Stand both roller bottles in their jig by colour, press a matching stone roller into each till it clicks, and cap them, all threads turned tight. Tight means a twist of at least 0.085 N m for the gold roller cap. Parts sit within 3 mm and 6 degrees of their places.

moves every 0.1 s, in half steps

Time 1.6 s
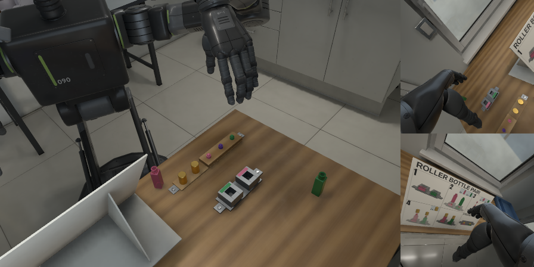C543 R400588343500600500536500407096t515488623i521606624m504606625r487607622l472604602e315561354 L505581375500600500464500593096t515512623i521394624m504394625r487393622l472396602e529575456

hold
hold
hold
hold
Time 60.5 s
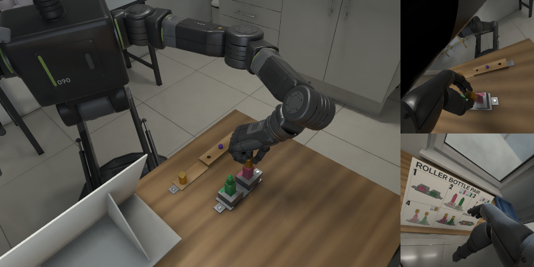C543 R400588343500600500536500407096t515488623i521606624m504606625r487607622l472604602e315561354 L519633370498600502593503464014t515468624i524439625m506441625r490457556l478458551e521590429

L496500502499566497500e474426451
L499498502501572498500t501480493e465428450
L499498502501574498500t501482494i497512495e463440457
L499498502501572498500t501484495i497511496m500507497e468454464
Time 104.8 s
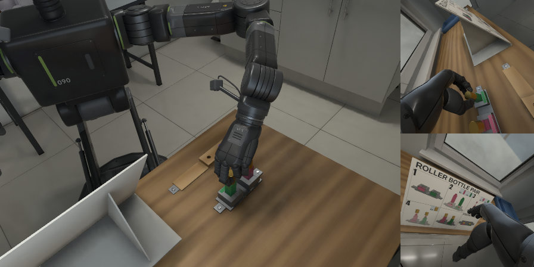C543 R399588343500600500536500407096t515488623i521606624m504606625r487607622l472604602e315561354 L508634359501600500558499581014t516468624i524439625m506439625r490457556l478458551e529581454

L501498503501608503500
L499500502502616501500t500483494
L499500502502616501500e460506385
L499500502500618500500t500485495m500508497
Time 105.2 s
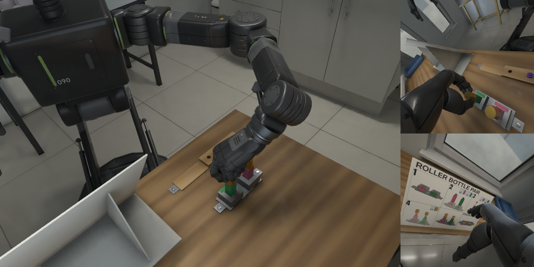C543 R399588343500600500536500407096t515488623i521606624m504606625r487607622l472604602e315561354 L508634359500600500600500509014t515468624i524439626m506439625r490457556l478458551e525585436

L500498500500618500500t500486495e440488384
L500498500501604498500i498510497m500507497
L500498500501580498500
L499498502501562498500
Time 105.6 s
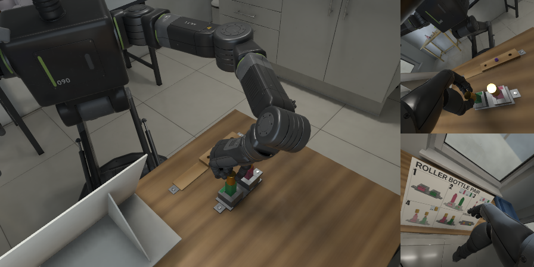C543 R399588343500600500536500407096t515488623i521606624m504606625r487607622l472604602e315561354 L508634359499600500585500447014t515469624i523440626m506440625r490457556l478458551e514584418

L499498502501556498500e465484458
L499498502501548498500t500483494e469474467
L499498502500534500500
L499498502500522500500t499482494i499511496m500507497e484482488
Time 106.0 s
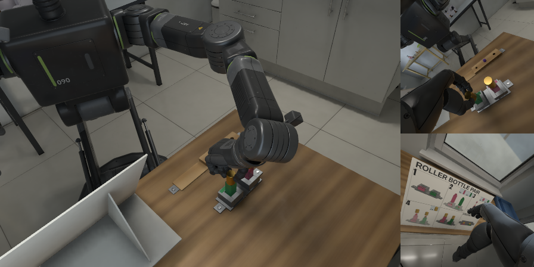C543 R399588343500600500536500407096t515488623i521606624m504606625r487607622l472604602e315561354 L508634359500600500566500425014t517468624i523439626m506440625r490457556l478458551e509581412

L501498503498518499500
L501498503498518499500t498482494e489482491
L499498502500520500500
L499498502500500500500
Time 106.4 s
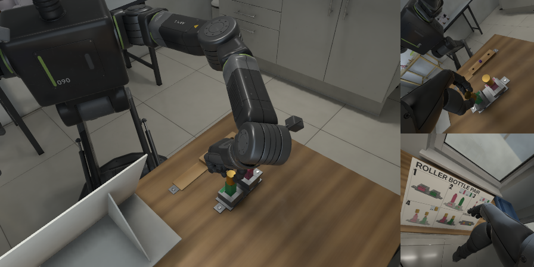C543 R399588343500600500536500407096t515488623i521606624m504606625r487607622l472604602e315561354 L508634359500600500556500417013t517468624i524440626m505440625r490457556l478458551e507577410

hold
Lt496483494
hold
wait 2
L501496503t498492498i499505499m501503499
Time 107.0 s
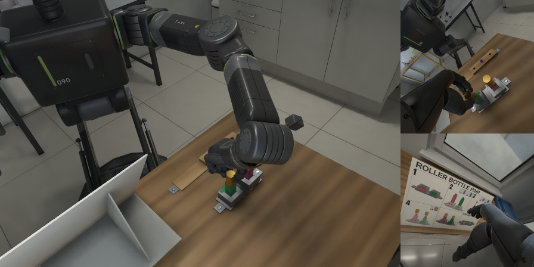C543 R399588343500600500536500407096t515488623i521606624m504606625r487607622l472604602e315561354 L508634359500600500560500420013t516468624i524440626m505440625r490457556l478458551e508578411

Lt500501500i500499500m500501500
L501494503m500499500
L500490504t500501500i500499500m500498500
L498470503t499501500i500498500m500497500e494476499
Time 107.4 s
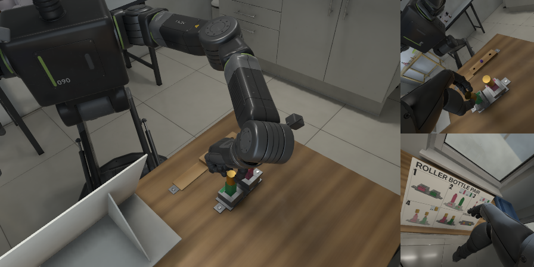C543 R399588343500600500536500407096t515488623i521606624m504606625r487607622l472604602e315561354 L508634359500600500560500420017t517470624i525438626m505439625r490457556l478458551e508577411

L501448505500496500500t500503500i500497500m500497500e491456499
L516438517500482500500t499510500i500490500m500491500r500501502l500500502e504454516
L534442532500470500500t499514500i499485499m500486500r500502506l501502505e523466535
L546450544500462500500i499487499m501487500r500501504l501503505
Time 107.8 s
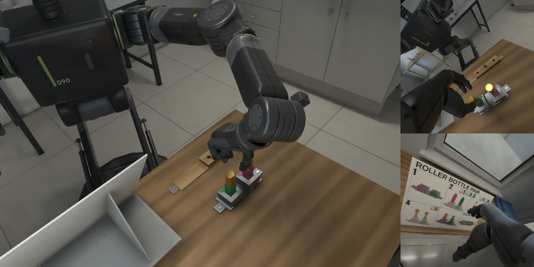C543 R399588343500600500536500407096t515488623i521606624m504606625r487607622l472604602e315561354 L511623362500600500568500427036t516479624i524428626m505429625r490458558l478459553e510569415

L550452549500460500500r500501502l500502505
L550458549500460500500i500497500r500502504l500500503
L550460549500462500500l500500502
L551460550500460500500l501500502
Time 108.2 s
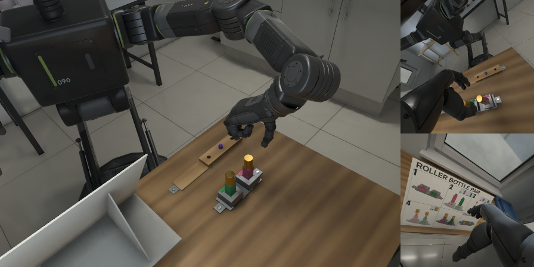C543 R400588343500600500536500407096t515488623i521606624m504606625r487607622l472604602e315561354 L522615371500600500586500448049t515485624i524421625m506421625r490461564l478460558e517566427

L552460550500462500500r500500502e526484553
L546466544500466500500
L536472536501472498500r500499501
L527480528501478498500
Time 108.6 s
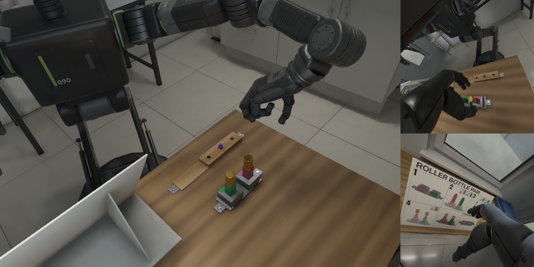C543 R400588343500600500536500407096t515488623i521606624m504606625r487607622l472604602e315561354 L531608380500600500595500470050t515486624i524421625m506421625r491460566l479461560e522564437

L516484519500486500500
L508490510500492500500
L501494505
hold
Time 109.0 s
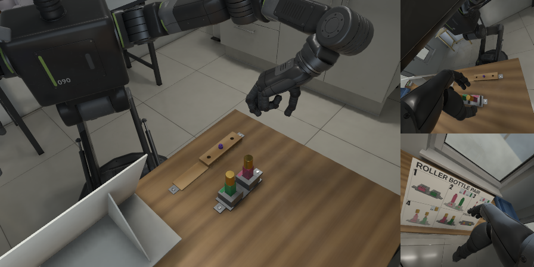C543 R400588343500600500536500407096t515488623i521606624m504606625r487607622l472604602e315561354 L534607382500600500597500477050t515486624i524421625m506421625r491460566l479461560e523564440

hold
L499496502
hold
hold
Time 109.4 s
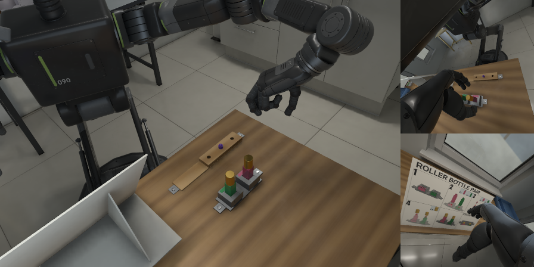C543 R400588343500600500536500407096t515488623i521606624m504606625r487607622l472604602e315561354 L534606383500600500597500477050t515486624i524421625m506421625r491460566l479461560e523564440

hold
hold
hold
hold
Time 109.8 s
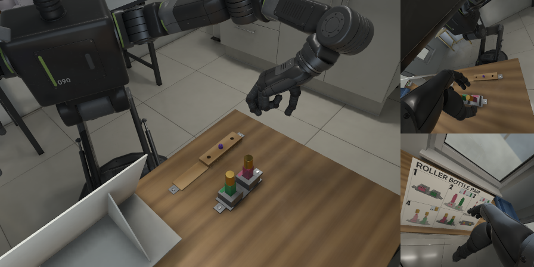C543 R400588343500600500536500407096t515488623i521606624m504606625r487607622l472604602e315561354 L534606383500600500597500477050t515486624i524421625m506421625r491460566l479461560e523564440

done
